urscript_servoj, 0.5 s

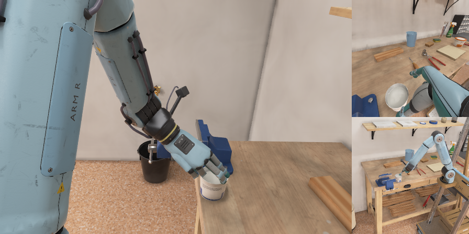R joints 15 21 0 127 114 -55 8, 626 -336 1008, 36 -42 -84, -76 -65 0, 96, tips 16 -11 123, 23 104 125, 6 106 126, -10 39 64, -21 39 59. Torso joints 633. Camera 89 -224 1434, 88 -4 -46, -3 -100 4
servoj([0.2562, 0.3740, 0.0027, 2.2173, 1.9978, -0.9580, 0.1384])
rq_move(0)
set_thumb([0.016, -0.011, 0.123])
set_index([0.023, 0.104, 0.125])
set_middle([0.006, 0.106, 0.126])
set_ring([-0.010, 0.039, 0.064])
set_little([-0.021, 0.039, 0.059])
set_torso([0.633])

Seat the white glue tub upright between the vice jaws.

servoj([0.2630, 0.4781, -0.0139, 2.1715, 1.9486, -0.9195, 0.1963])
rq_move(2)
set_thumb([0.015, -0.009, 0.124])
set_middle([0.006, 0.105, 0.125])
set_ring([-0.010, 0.040, 0.066])
set_little([-0.021, 0.039, 0.060])
